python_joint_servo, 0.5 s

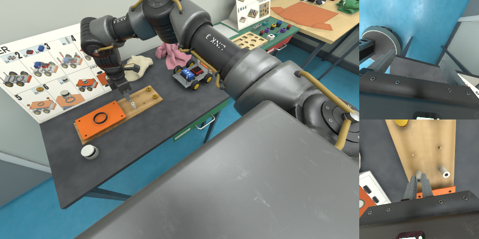R joints 100 3 -118 65 -68 20 62, 618 -98 825, 0 0 -100, -100 -2 0, 13. L joints 135 52 -132 116 -75 21 -118, 450 400 962, 0 0 -100, 100 9 0, 110. Torso joints 643. Base. Head -36 58. Camera 107 -40 1324, 43 -31 -84, -58 -81 0
right.servo_j([1.739, 0.053, -2.065, 1.142, -1.193, 0.350, 1.090])
right.gripper.move(0.013)
left.servo_j([2.352, 0.910, -2.309, 2.027, -1.301, 0.371, -2.059])
left.gripper.move(0.110)
torso.move(0.643)
base.move(0.000, 0.000, 0.000)
head.move(-0.624, 1.005)

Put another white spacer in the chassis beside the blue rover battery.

right.servo_j([1.819, 0.078, -2.068, 1.188, -1.215, 0.404, 1.098])
right.gripper.move(0.000)
left.servo_j([2.352, 0.909, -2.308, 2.028, -1.300, 0.370, -2.057])
